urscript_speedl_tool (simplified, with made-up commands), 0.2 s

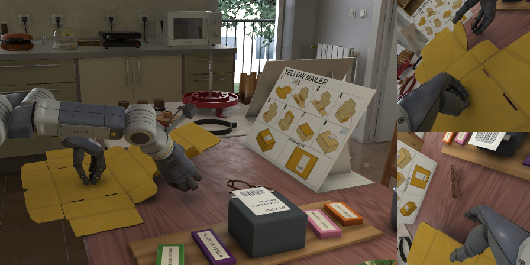R -29 386 994, 6 31 95, 56 78 -29, 91, tips 15 -6 124, 21 100 126, 4 100 125, -13 100 122, -27 96 106. L -284 452 1029, -1 100 -2, -90 -2 -43, 3, tips 15 -38 124, 21 -56 125, 4 -56 125, -12 -56 121, -28 -58 109. Base. Camera 1219, 0 30 96, 100 -1 0

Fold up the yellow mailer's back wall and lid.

right: speedl(in_tool([-0.034, -0.025, 0.115, 0.01, 0.04, 0.07]), a=5)
right: rq_move(14)
right: set_thumb([0.000, 0.000, 0.000])
right: set_index([0.000, 0.000, 0.000])
right: set_middle([0.000, 0.000, 0.000])
right: set_ring([0.000, 0.000, 0.000])
right: set_little([0.000, 0.000, 0.000])
left: speedl(in_tool([0.000, 0.000, 0.000, 0.00, 0.00, 0.00]), a=5)
left: rq_move(235)
left: set_thumb([0.002, 0.002, 0.005])
left: set_index([0.000, 0.000, 0.000])
left: set_middle([0.000, 0.000, 0.000])
left: set_ring([0.000, 0.000, 0.000])
left: set_little([0.000, 0.000, 0.000])
set_base([0.000, 0.000, 0.00])
